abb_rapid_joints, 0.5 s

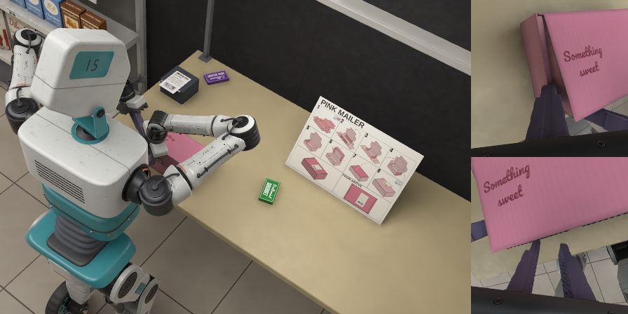R joints 103 21 -113 124 -100 56 -41, 334 2 88, 10 23 -97, -55 -80 -25, 30. L joints 95 46 -111 111 -74 49 -131, 407 79 85, -4 -48 -88, -9 -87 48, 0. Torso joints 368. Base. Camera -643 -747 1635, 58 25 -77, 52 -85 11
T_ROB_R: MoveAbsJ [102.7,21.0,-113.2,123.8,-99.8,56.1,-40.6], vmax, fine, tool0;
T_ROB_R: g_MoveTo 30.0;
T_ROB_L: MoveAbsJ [94.5,46.3,-111.0,110.5,-73.9,48.7,-131.2], vmax, fine, tool0;
T_ROB_L: g_MoveTo 0.0;
Set_torso [367.7];
Set_base [0.0,0.0,0.0];

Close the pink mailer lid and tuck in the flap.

T_ROB_R: MoveAbsJ [109.3,25.3,-108.7,125.6,-89.8,59.4,-58.4], vmax, fine, tool0;
T_ROB_R: g_MoveTo 0.0;
T_ROB_L: MoveAbsJ [94.1,45.5,-111.9,110.2,-75.4,48.2,-130.2], vmax, fine, tool0;
Set_torso [365.8];
Set_base [0.1,0.1,0.0];
